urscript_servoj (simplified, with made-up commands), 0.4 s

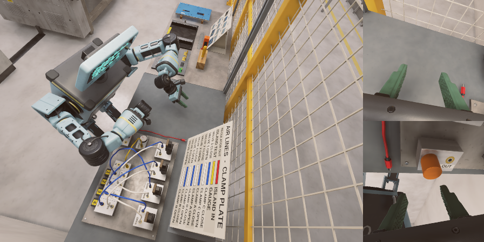R joints 136 18 -98 110 130 -105 54, 325 -96 124, -45 -36 -82, 61 -79 2, 58. L joints 147 43 -104 121 62 -89 -82, 564 220 189, 68 25 -69, 34 -94 0, 57. Torso joints 357. Base. Camera 767 -432 1062, -16 50 -85, 88 46 11
right: servoj([2.3672, 0.3144, -1.7049, 1.9155, 2.2679, -1.8253, 0.9495])
right: rq_move(121)
left: servoj([2.5608, 0.7445, -1.8232, 2.1058, 1.0840, -1.5525, -1.4373])
left: rq_move(122)
set_torso([0.357])
set_base([0.000, 0.000, 0.0000])

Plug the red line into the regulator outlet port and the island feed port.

right: servoj([2.2419, 0.1290, -1.7859, 1.7963, 2.3475, -1.8467, 0.9986])
left: servoj([2.4680, 0.7320, -1.8812, 2.1028, 0.8438, -1.4241, -1.4444])
set_base([0.000, 0.000, -0.0002])
